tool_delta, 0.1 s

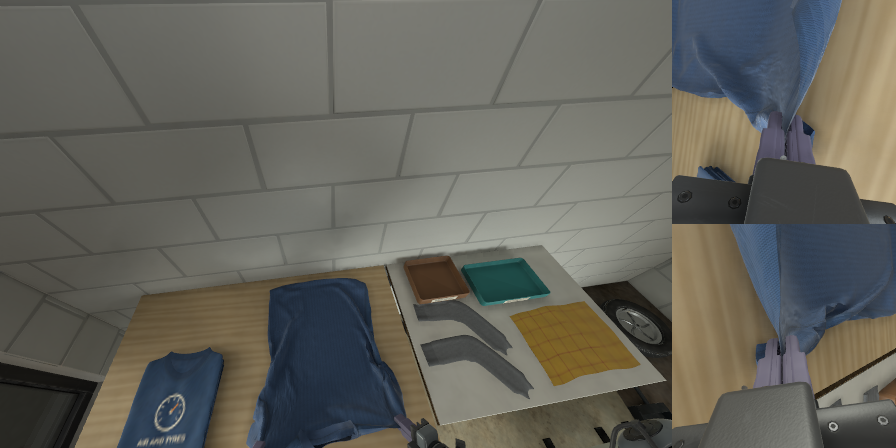R 192 900 20, -42 74 52, -12 -61 78, 5. L -215 899 -39, 26 74 61, 12 61 -79, 6. Base. Head -8 48. Camera 1038, 0 74 67, 100 0 0

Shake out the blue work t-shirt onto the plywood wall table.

R498464502501499501495 L499535503498500499501 E500501
